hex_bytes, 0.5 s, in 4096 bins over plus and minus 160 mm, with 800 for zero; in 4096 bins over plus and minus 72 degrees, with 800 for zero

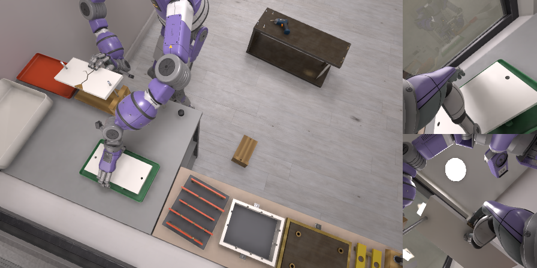R -436 784 589, -38 -34 -86, 18 -94 28, 8, tips 16 36 122, 21 59 125, 3 59 123, -12 57 122. L -339 902 191, 3 100 -1, 40 0 92, 96, tips 15 35 108, 21 -129 108, 4 -128 110, -13 -129 106. Base. Camera 1721, 3 94 35, 100 -3 0

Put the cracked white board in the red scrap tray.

7FA897835800800800FFF800800800800800800800800800800800800800800800800800800000800800800800800800800800800800800800800800800
